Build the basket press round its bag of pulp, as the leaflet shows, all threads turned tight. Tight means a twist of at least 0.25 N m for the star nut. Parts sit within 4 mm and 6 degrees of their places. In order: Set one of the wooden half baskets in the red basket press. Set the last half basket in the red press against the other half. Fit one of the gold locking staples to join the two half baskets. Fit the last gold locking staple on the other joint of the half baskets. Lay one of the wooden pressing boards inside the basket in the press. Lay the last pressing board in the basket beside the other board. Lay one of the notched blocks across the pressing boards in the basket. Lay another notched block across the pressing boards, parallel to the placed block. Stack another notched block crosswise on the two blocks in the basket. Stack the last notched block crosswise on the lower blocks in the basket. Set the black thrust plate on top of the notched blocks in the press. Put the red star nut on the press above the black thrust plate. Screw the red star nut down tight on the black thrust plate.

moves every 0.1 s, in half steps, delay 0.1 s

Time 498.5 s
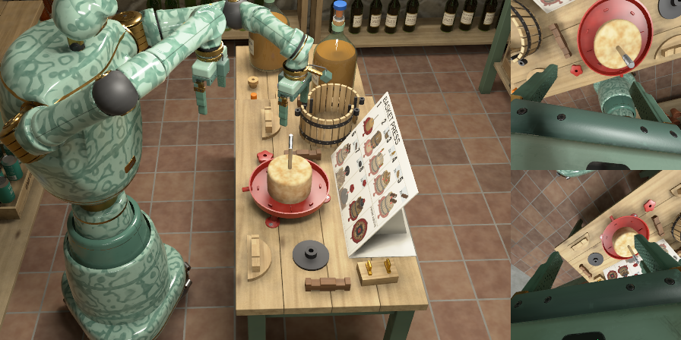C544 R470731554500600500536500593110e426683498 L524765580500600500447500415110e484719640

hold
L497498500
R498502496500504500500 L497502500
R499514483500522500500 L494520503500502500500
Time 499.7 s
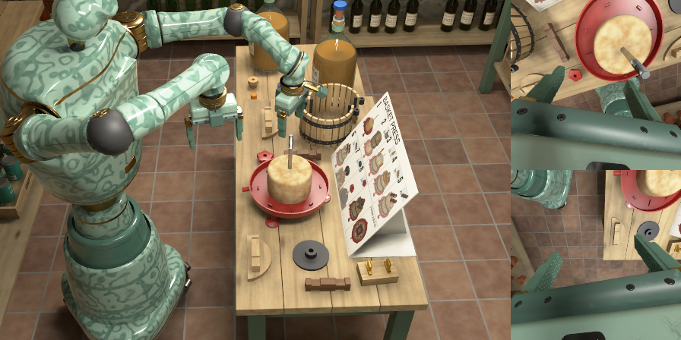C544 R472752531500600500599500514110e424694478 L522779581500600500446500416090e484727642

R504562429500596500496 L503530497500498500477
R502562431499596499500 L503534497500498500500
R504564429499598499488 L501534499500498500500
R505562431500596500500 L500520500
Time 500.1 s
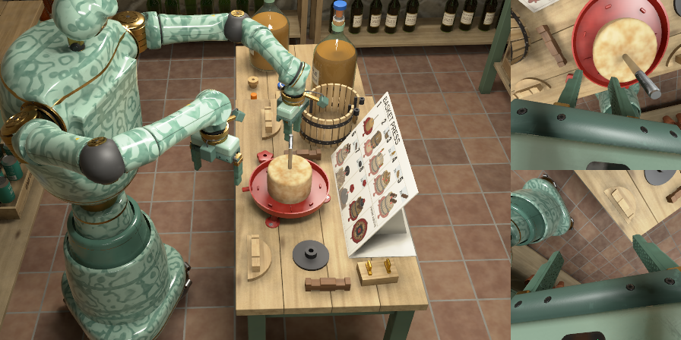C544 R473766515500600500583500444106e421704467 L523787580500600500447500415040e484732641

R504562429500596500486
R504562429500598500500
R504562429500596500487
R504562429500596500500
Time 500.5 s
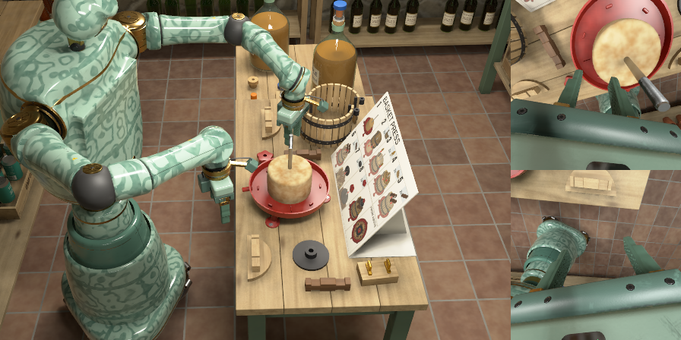C544 R474780500500600500523500403080e416714459 L523790580500600500447500415040e484734641

R505562431500598500486
R505564431499598499500
R504564429499596499486
R504562429500596500500
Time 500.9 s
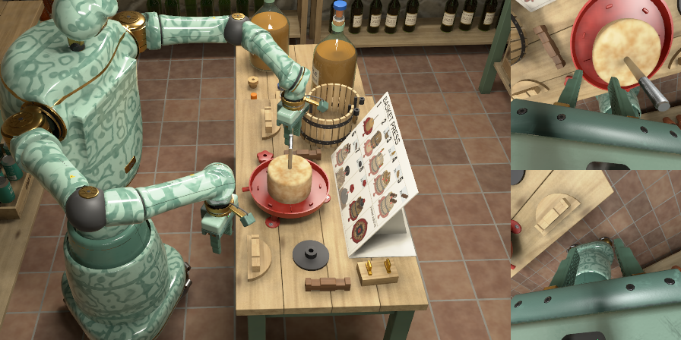C544 R476794484500600500452500412053e412724454 L523790580500600500447500415040e484733641

R504562429500598500492
R504564429500598500500
R505564431500596500500
R506560432499594499500
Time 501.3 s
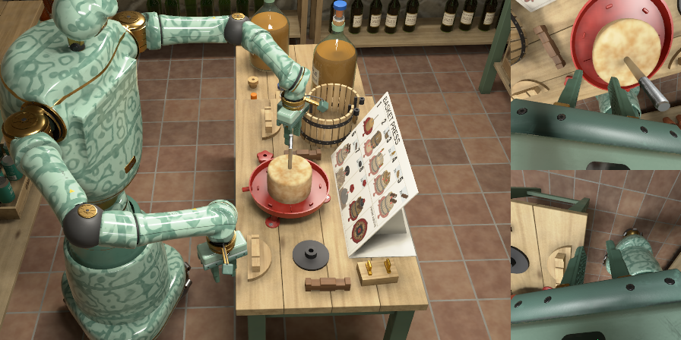C544 R476809468500600501405500468031e409735452 L523790580500600500447500415040e484733641

R504558435499590499500
R503546448500572500500
R503532465500550500500
R501514484499524499500
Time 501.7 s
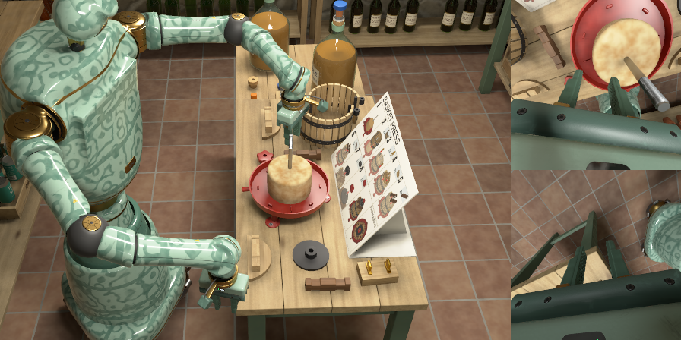C544 R477821455500600501405499532031e409744453 L523790580500600500447500415040e484733641

R500502497499506499500
hold
hold
hold
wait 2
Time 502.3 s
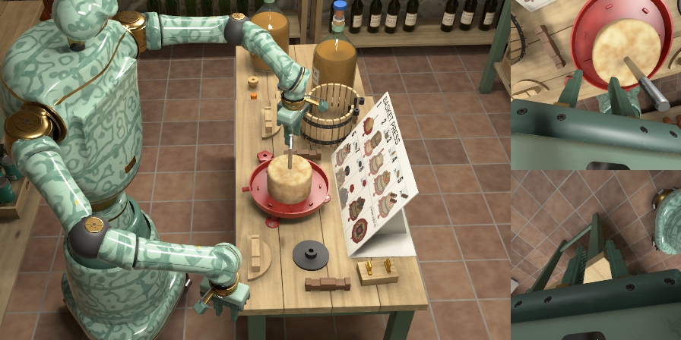C544 R478823452500600500409500542031e409745454 L523790580500600500447500415040e484733641

R499498501
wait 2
R500496500 L499496501
R500484500e499490504 L499484501e496500499
R499466501e497476509 L497466500e490496496
R499456501e498466511 L497456500e487488493
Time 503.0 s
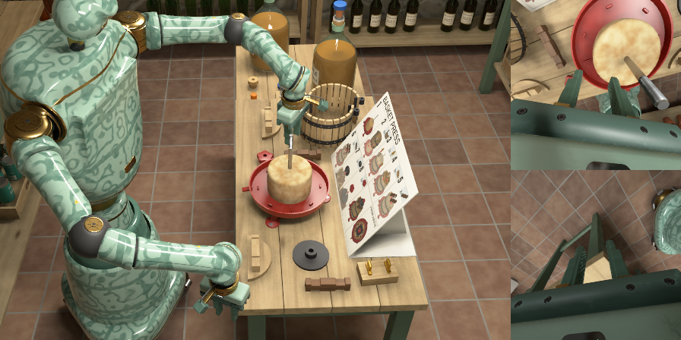C544 R478822452500600500409500542031e409744454 L523789580500600500447500415040e484733641

R497460500e499468513 L497462500e488486492
R499474501e499476513 L500474500e490492490
Re502492510 Le493504493
R500500500 L500500500
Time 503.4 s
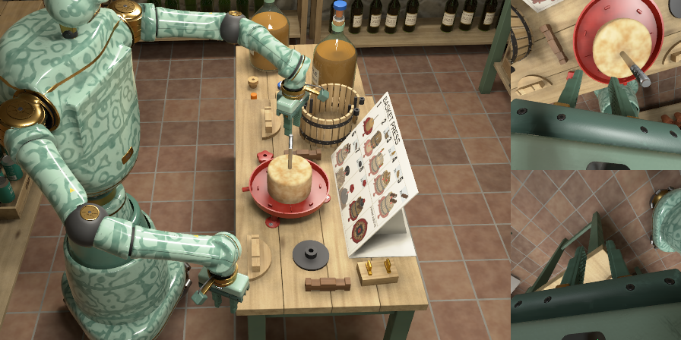C544 R478813453500600500409500542031e409737457 L523780580500600500447500415040e481731639

hold
hold
hold
hold
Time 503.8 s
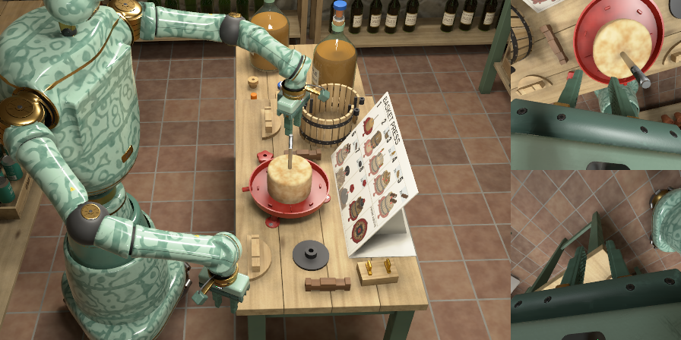C544 R478814452500600500409500542031e409738457 L523781580500600500447500415040e481732639

B501499501
B503499504
B505498506
B507496509
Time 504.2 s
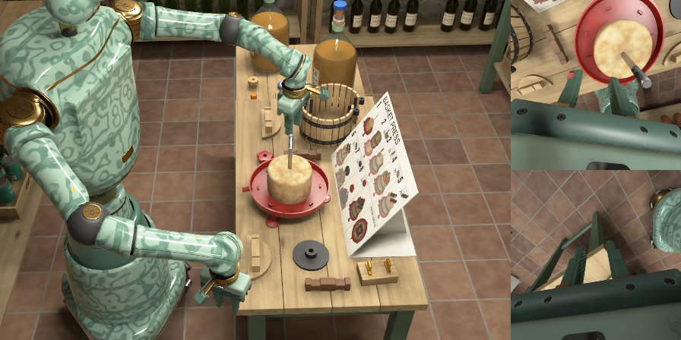C544 R479813453500600500409500541031e410738457 L524780581500600500448500415040e481732639

B509495511
B511495514
B513494516
B514493518
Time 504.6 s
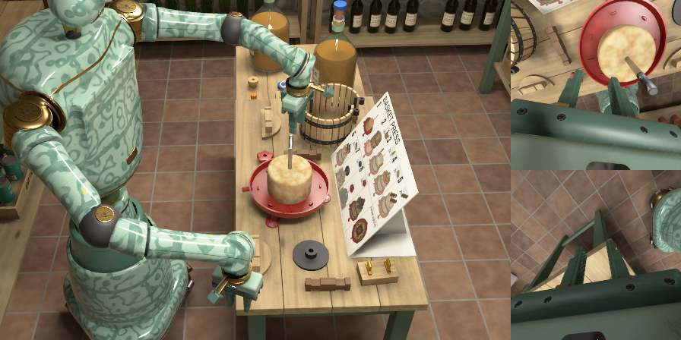C544 R487813453500600500407500538031e417738455 L527780583500600500451500413040e482732639

B516492520
B518491522
B519490524
B520490525
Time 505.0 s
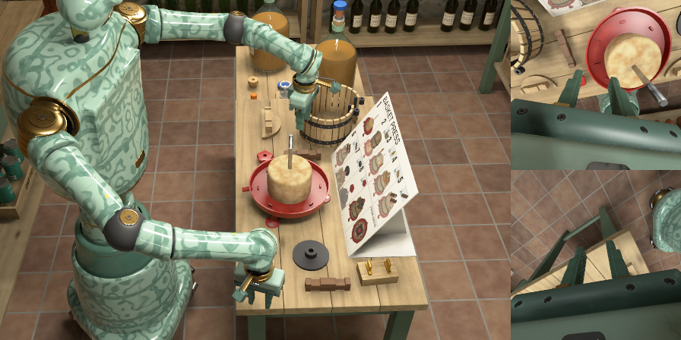C544 R500813455500600500405500532031e429738452 L532780587500600500457500410040e483732641

B521490526
B522489528
B523489529
B524489530
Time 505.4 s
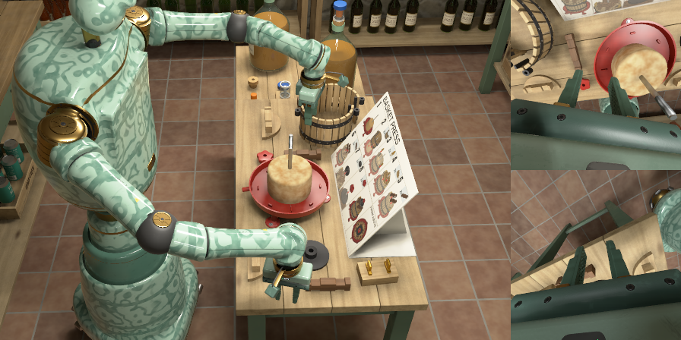C544 R517813459500600500403500524031e446738450 L538780593500600500464500407040e485732642

B524489530
B525488531
B525488530
B525488530
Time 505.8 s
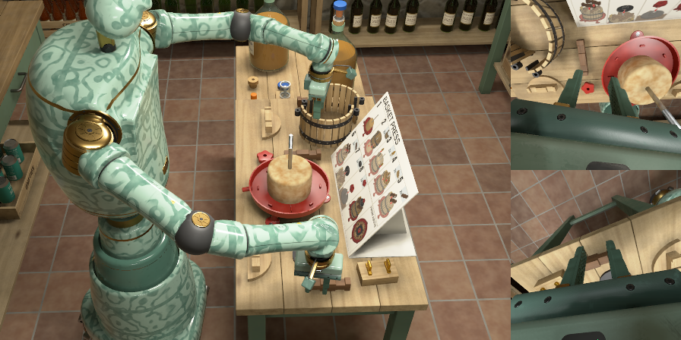C544 R536813465500600500401500515031e466738450 L544780600500600500473500404040e487732644

B524488530
R499498501 B523489530
L497498500 B523489529
B522489527
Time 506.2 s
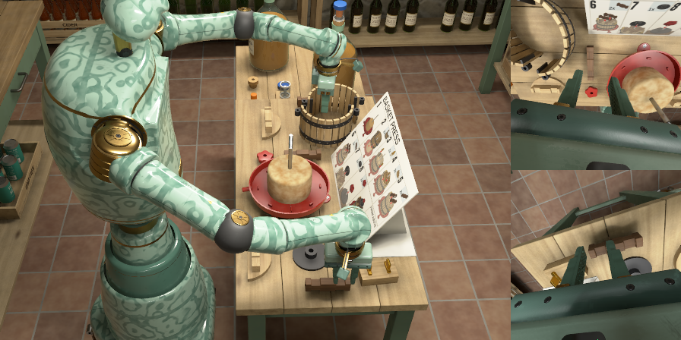C544 R554813472500600500400500505031e486738451 L550780607500600500482500402040e489732646

B521490526
B520490525
B519491523
B517492521
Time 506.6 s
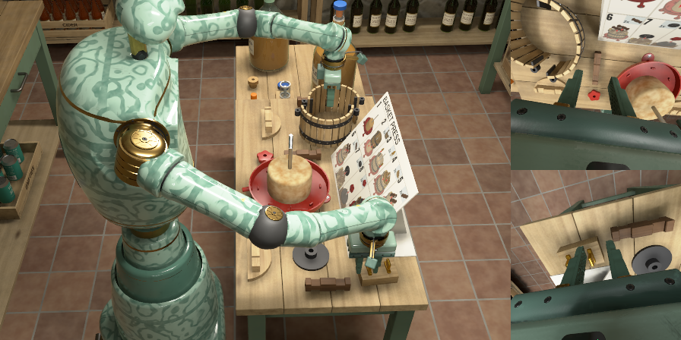C544 R569813480500600500400500497031e503738453 L554780614500600500490500401040e490732648

B515492519
B514493518
B512494516
B510495513
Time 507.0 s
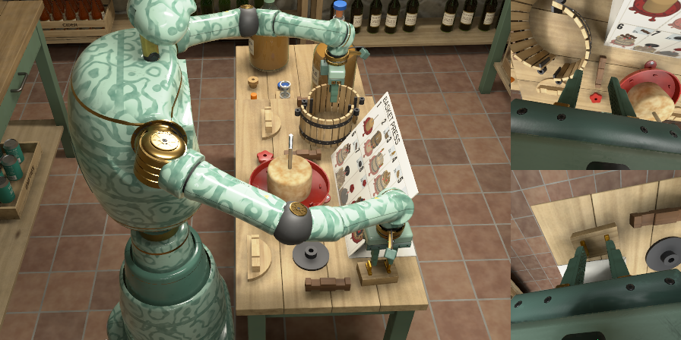C544 R579813486500600500400500492031e516738456 L557780619500600500496500400040e491732650

B508496510
B507497508
B505498506
hold
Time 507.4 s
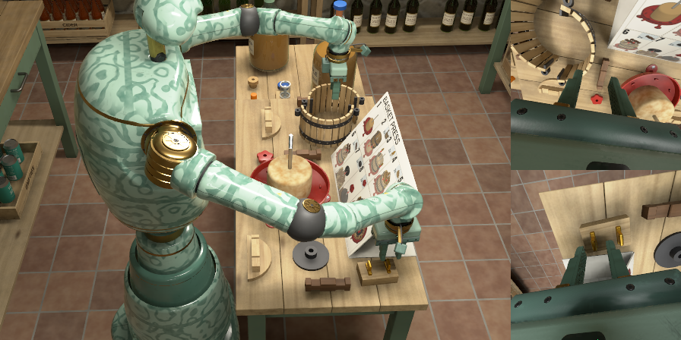C544 R585813489500600500401500489031e523738458 L558780622500600500499500400040e491732651

hold
hold
hold
hold
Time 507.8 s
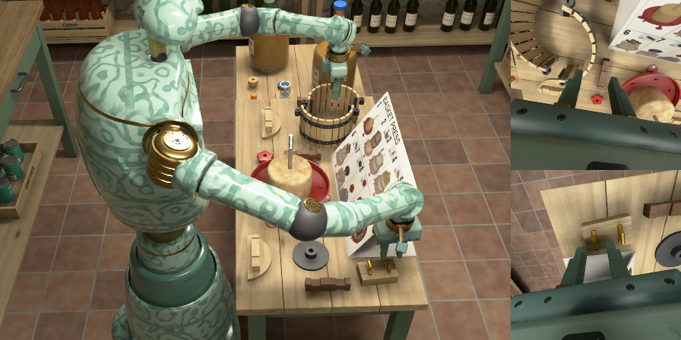C544 R585813490500600500401500489031e524738458 L558780622500600500499500400040e491732651

L500522503
L500548503
L500574506
L502588507
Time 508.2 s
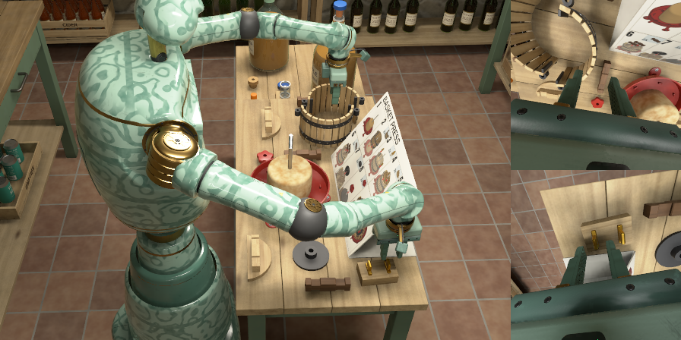C544 R585813490500600500401500489031e524738458 L558787623500600500499500400040e491735650

L502578507
L500554503
L499528501
hold
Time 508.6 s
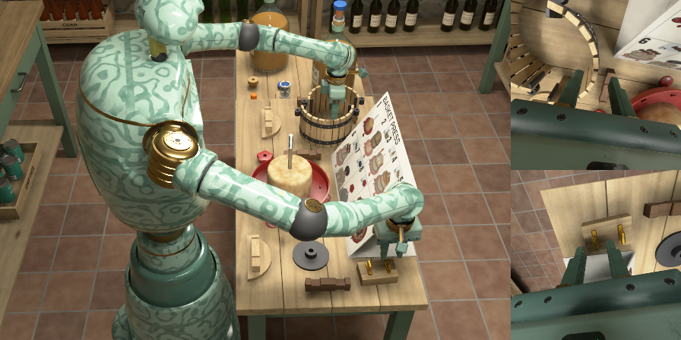C544 R585813490500600500401500489031e524738458 L558803624500600500499500400040e490743648

L500500500500502500500
hold
L499498499500500500500
hold
hold
